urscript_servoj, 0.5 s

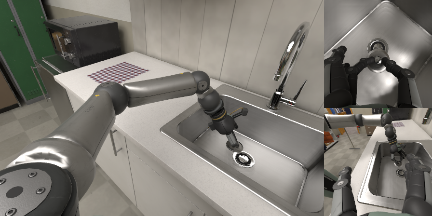R joints 85 40 -63 78 -70 50 137, 582 -59 1088, -18 92 -36, 98 18 -4, 126, tips 0 -75 145, 23 74 147, 0 74 147, -23 74 147. L joints 77 46 -77 81 -60 3 161, 691 198 843, 34 -45 -82, -79 -62 1, 15, tips 0 18 144, 23 -79 145, 0 -15 146, -23 -79 145. Torso joints 631. Camera 119 61 1374, 59 56 -58, 69 -73 0
servoj([1.4752, 0.7040, -1.1063, 1.3700, -1.2188, 0.8708, 2.3961]) # right
rq_move(0) # right
set_thumb([0.000, -0.075, 0.145]) # right
set_index([0.023, 0.074, 0.147]) # right
set_middle([0.000, 0.074, 0.147]) # right
set_ring([-0.023, 0.074, 0.147]) # right
servoj([1.3516, 0.8098, -1.3464, 1.4209, -1.0390, 0.0485, 2.8055]) # left
rq_move(225) # left
set_thumb([0.000, 0.018, 0.144]) # left
set_index([0.023, -0.079, 0.145]) # left
set_middle([0.000, -0.015, 0.146]) # left
set_ring([-0.023, -0.079, 0.145]) # left
set_torso([0.631])

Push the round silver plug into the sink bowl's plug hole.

servoj([1.4750, 0.7041, -1.1053, 1.3716, -1.2185, 0.8699, 2.3973]) # right
servoj([1.3091, 0.6718, -1.3718, 1.2628, -0.9749, 0.0260, 2.7554]) # left
rq_move(254) # left
set_thumb([0.000, 0.006, 0.140]) # left
set_middle([0.000, 0.004, 0.138]) # left
